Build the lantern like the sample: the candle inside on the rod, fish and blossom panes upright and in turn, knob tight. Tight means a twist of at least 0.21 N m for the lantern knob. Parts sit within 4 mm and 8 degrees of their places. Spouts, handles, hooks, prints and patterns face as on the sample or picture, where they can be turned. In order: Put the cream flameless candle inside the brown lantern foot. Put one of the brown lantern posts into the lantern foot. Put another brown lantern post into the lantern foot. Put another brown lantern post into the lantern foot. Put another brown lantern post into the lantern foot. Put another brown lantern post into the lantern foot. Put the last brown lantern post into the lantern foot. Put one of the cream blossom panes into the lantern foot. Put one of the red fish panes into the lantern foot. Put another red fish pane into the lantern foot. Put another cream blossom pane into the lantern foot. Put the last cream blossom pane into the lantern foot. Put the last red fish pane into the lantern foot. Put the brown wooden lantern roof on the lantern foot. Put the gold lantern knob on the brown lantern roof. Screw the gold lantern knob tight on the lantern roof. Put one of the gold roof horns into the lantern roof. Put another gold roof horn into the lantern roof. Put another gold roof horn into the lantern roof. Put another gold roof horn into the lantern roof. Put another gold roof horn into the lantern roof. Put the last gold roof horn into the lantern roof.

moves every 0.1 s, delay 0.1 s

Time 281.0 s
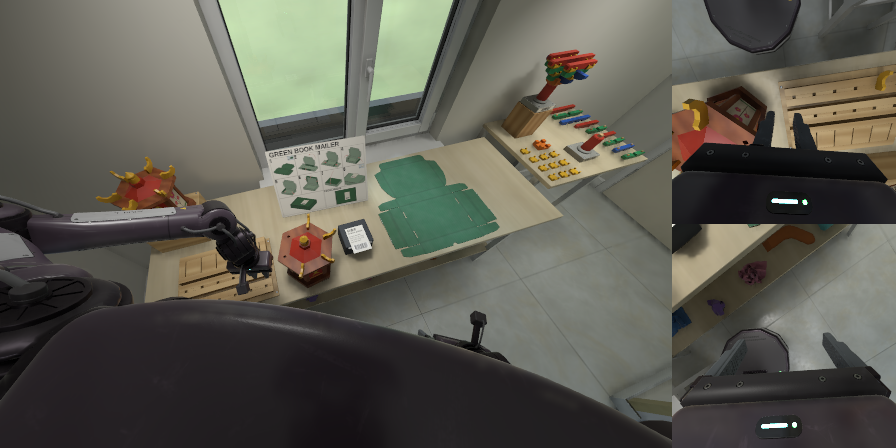C559 R576678264507594533597500478110e552595164 L440678308500600499400500492026e383569283

L443520486501494500500
L443521486500494500500
L443521486500494500500
L443522486501494500500
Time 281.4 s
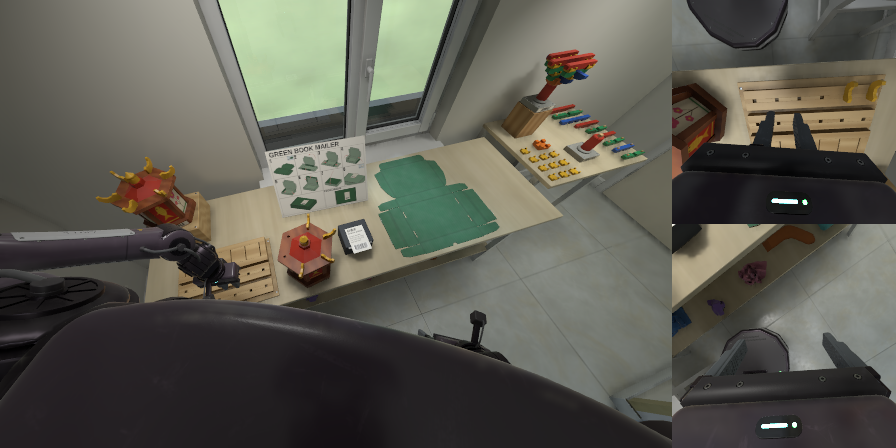C559 R576678264507594533597500478110e552595164 L414688302500600499401500483026e377560272

L444522486501494500500
L448523487500494500500
L454523489500495500500
L468521491500496500500
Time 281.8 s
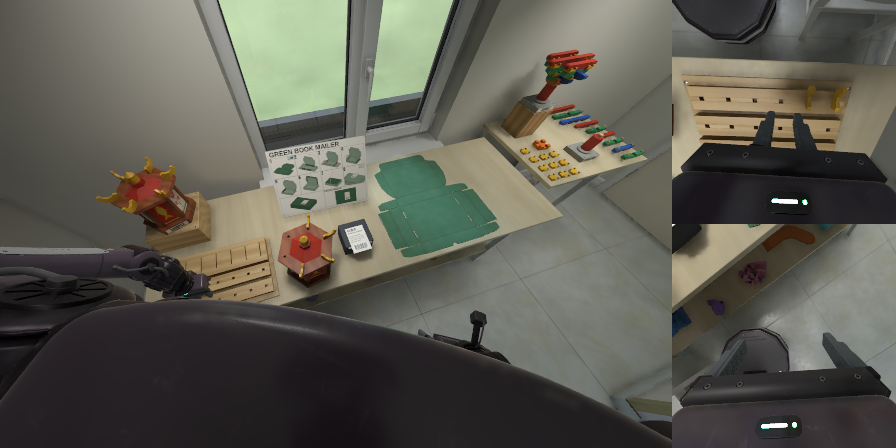C559 R576678264507594533597500478110e552595164 L392697297500600500403500475026e376559270

L481518494
L492518498
L498519499e506516510
L501519499
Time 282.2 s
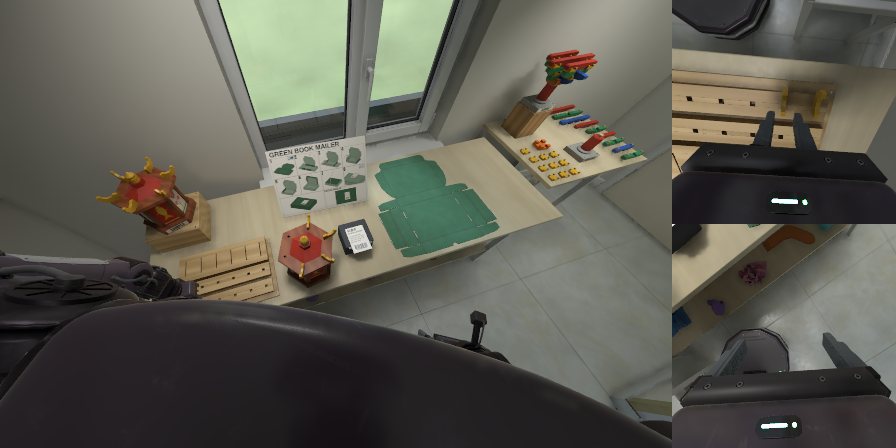C559 R576678264507594533597500478110e552595164 L380707294501600499404500470026e378565272

L502518501
L501518498
L501516499
L501508500
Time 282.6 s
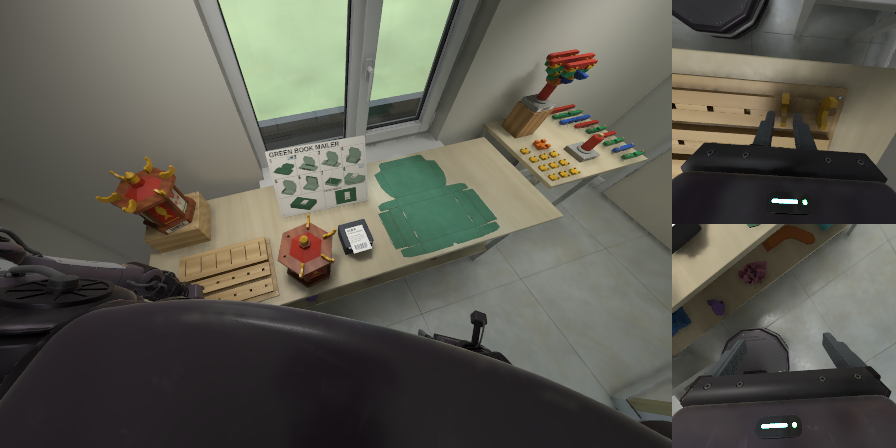C559 R576678264507594533597500478110e552595164 L380715294501600499404500470026e381573276

L501502499
hold
hold
L500499499501500500474
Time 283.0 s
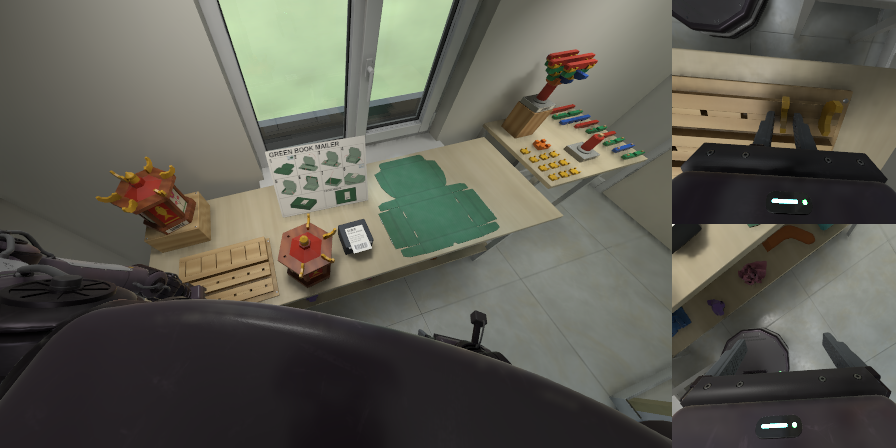C559 R576678264507594533597500478110e552595164 L380718294500600500404500470026e382575276

hold
hold
L501499500
hold
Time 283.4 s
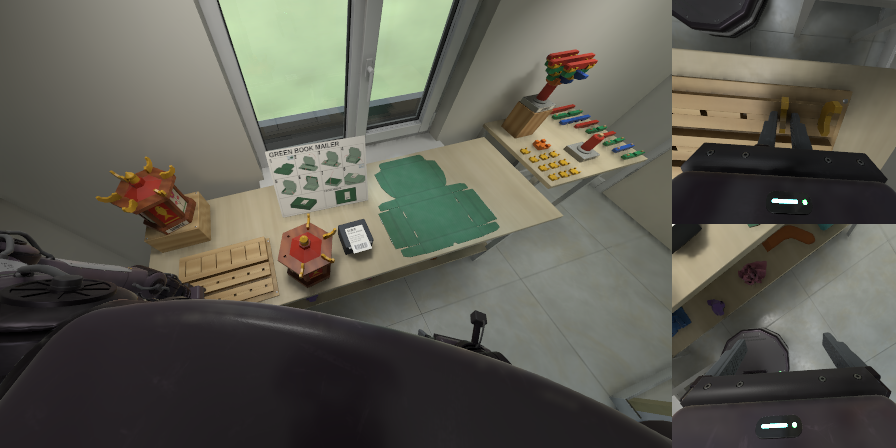C559 R576678264507594533597500478110e552595164 L380718294500600500404500470011e382575276

hold
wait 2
L501489499
L501479500
L502477500500501500500
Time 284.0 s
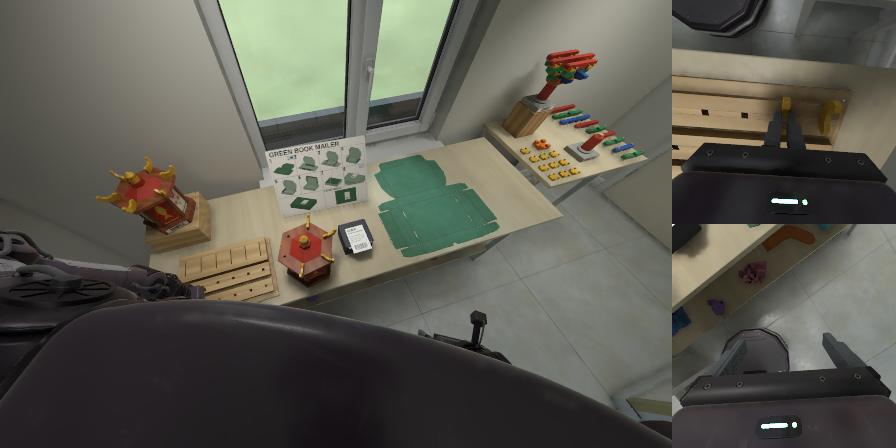C559 R576678264507594533597500478110e552595164 L380717294500600500404500470007e381573276

L505479502500503500500
L512479507500510500500
L520479513500518500500
L528480518500524500500
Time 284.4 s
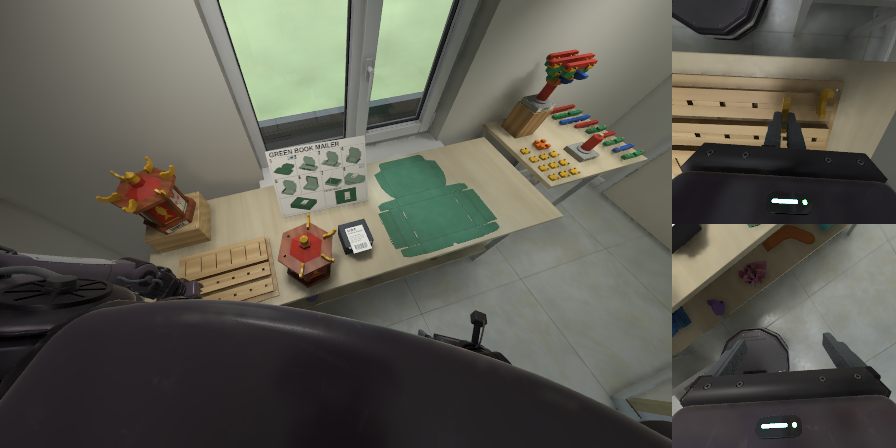C559 R576678264507594533597500478110e552595164 L381708295500600501403500474007e378565273

L532480520499528500500
L534480521499530500500
L535482522500530500500
L535483522501530500500
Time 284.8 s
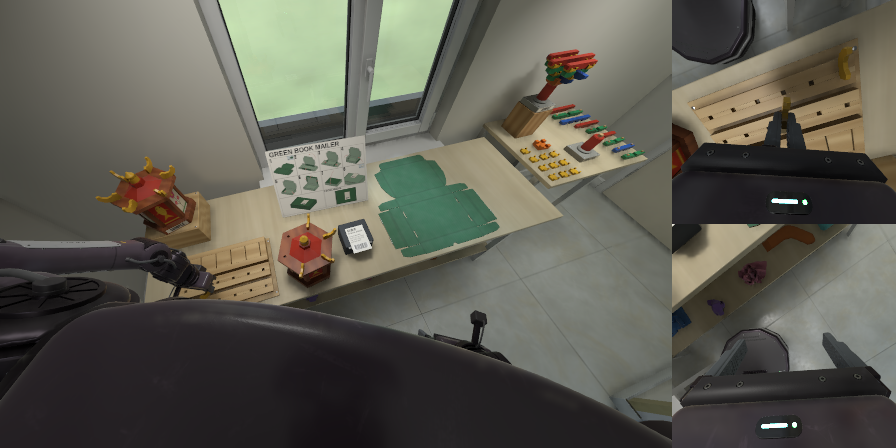C559 R576678264507594533597500478110e552595164 L393699303500600500401500512007e378562273

L534484522500530500500
L534484521500529500500
L534484521500529500500
L534484521500530500500e509506518
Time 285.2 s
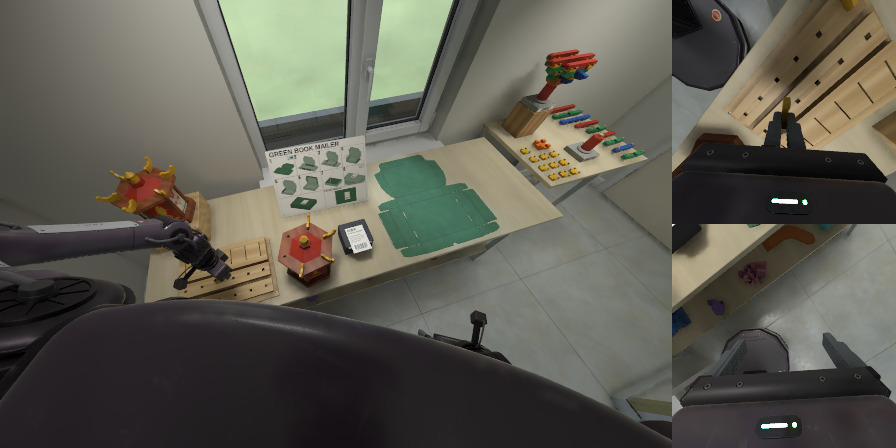C559 R576678264507594533597500478110e552595164 L410691315501600500420500560007e379564277

L534484522500530500500
L534484522501530500500
L535485521501530500500
L535484521500529500500
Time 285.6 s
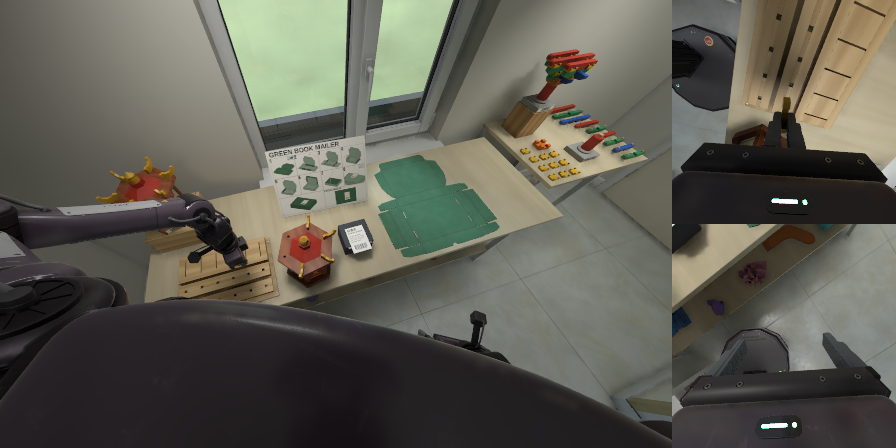C559 R576678264507594533597500478110e552595163 L425685324501600500455500589007e383567284

L534484521500529501500
L534485521500530500500
L534486521500530500500
L534486522500530500500
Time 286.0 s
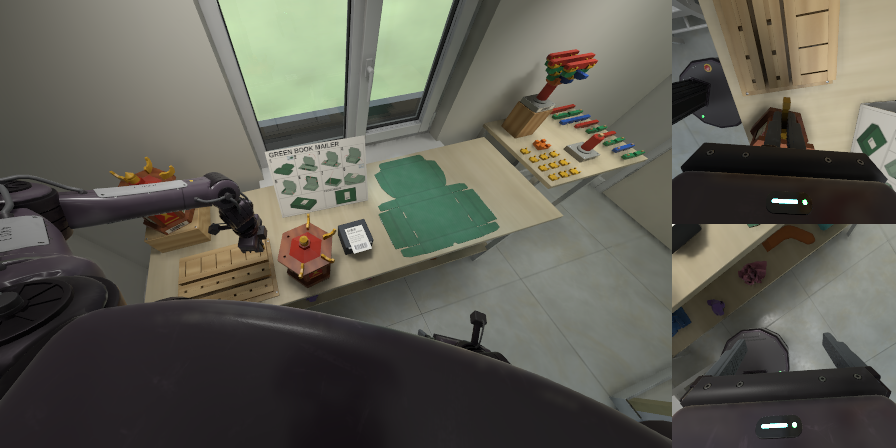C559 R575678263507594533597500478110e552595163 L438679333500600500493500600007e390570294

L533487521501529500500e524501525
L529490518501525500500e522498522
L524494514500520500500
L516500509500514500500
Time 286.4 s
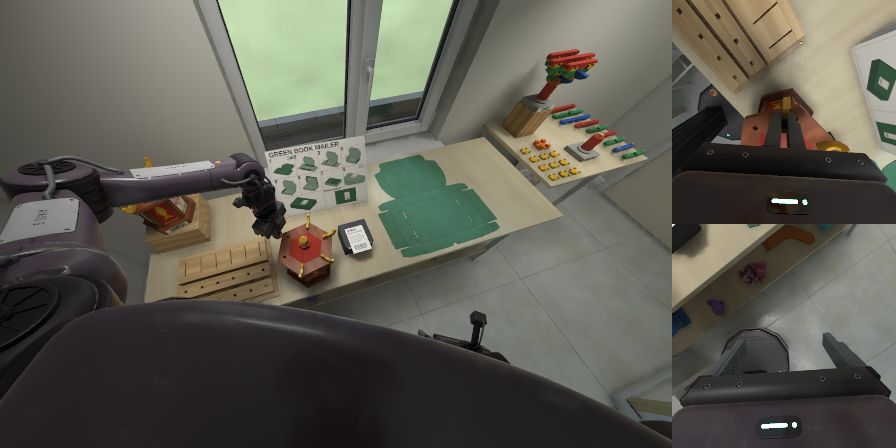C559 R575678263507594533597500478110e552595163 L453673343500600500541500591007e400571304

L509505505501508500500
L503510501
L501512499
L500508499500500500500
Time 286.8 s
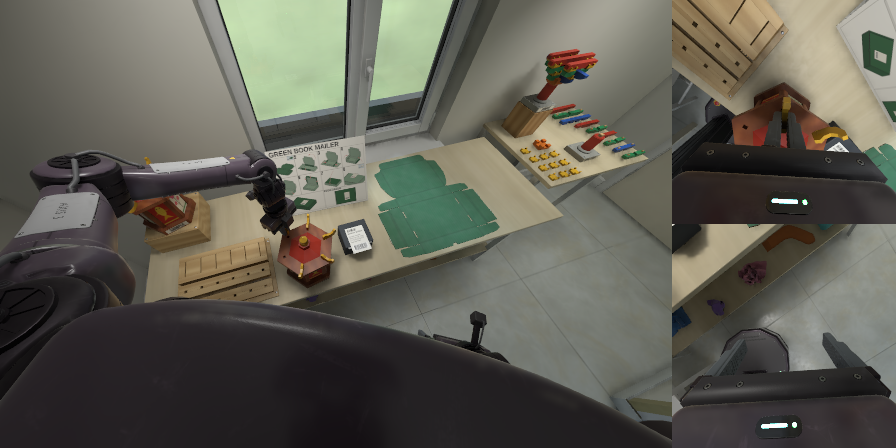C559 R575678263507594533597500478110e551594163 L458675346500600500554500584007e404572308

hold
hold
hold
L500500499
hold
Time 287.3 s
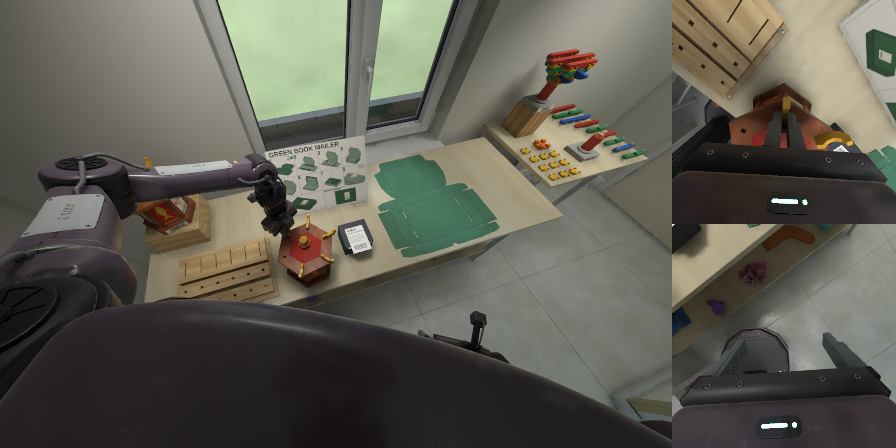C559 R575678263507594533597500478110e552594163 L458678346500600500554500584007e405573308

hold
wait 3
L500500499501500499500
L500501499
L500502499
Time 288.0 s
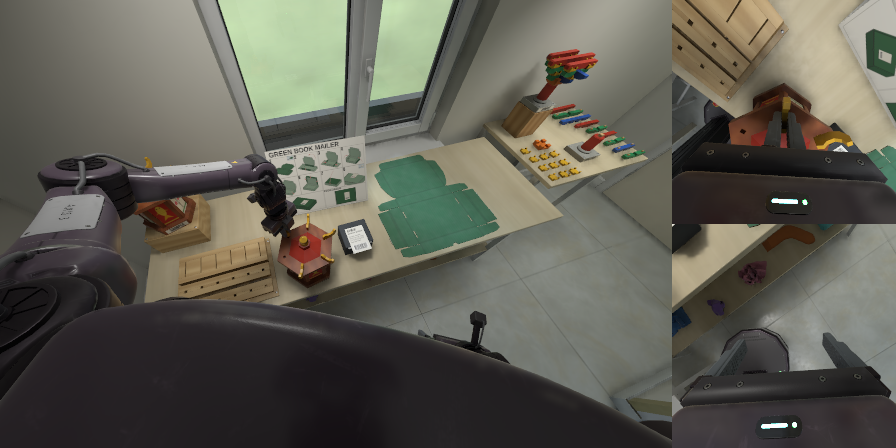C559 R575678263507594533597500478110e552594163 L458678346501600500554499584007e405574308

L500503499
L500504499
L500505499
L500505499
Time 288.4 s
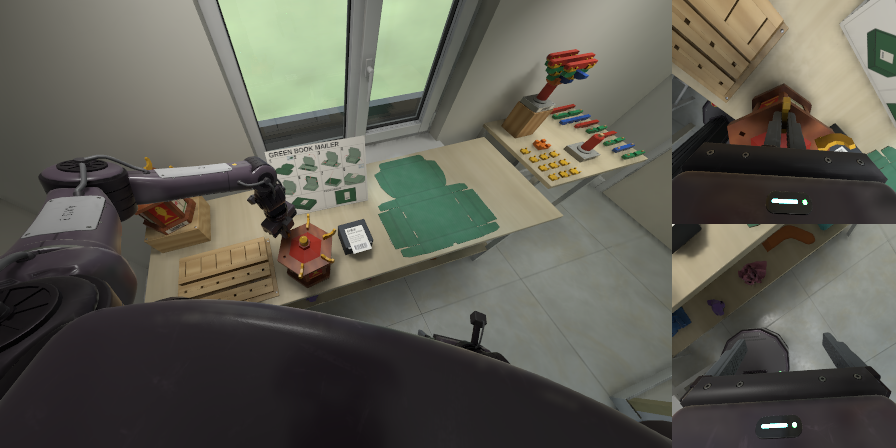C559 R575678263507594533597500478110e552594163 L458679346501600501554499584007e405574308

L500505499
L500506499
L499507499
L499507499
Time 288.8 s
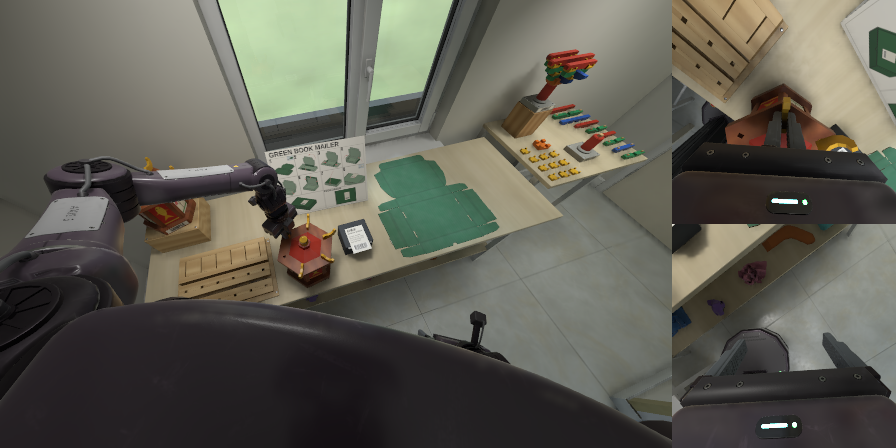C559 R575678264507594533597500478110e552595164 L458681347501600501554499584007e406575308

L499507499
L499508499
L500500500
hold
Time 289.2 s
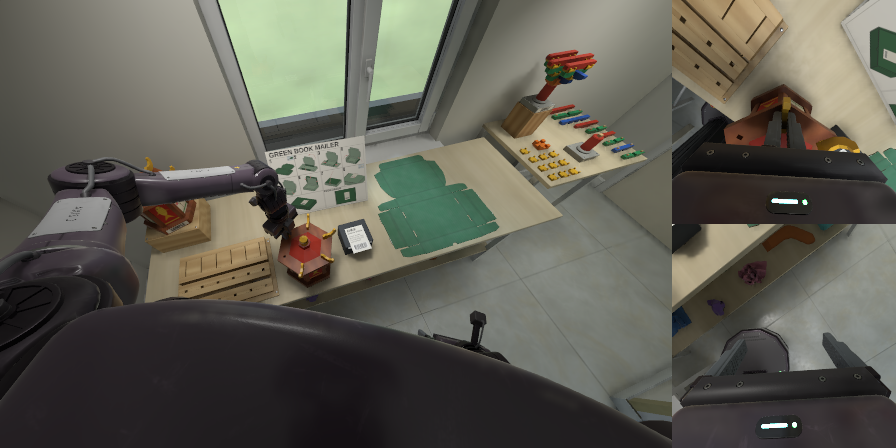C559 R575678264507594533597500478110e551595164 L458682347501600501554498584007e406576309

hold
hold
hold
hold
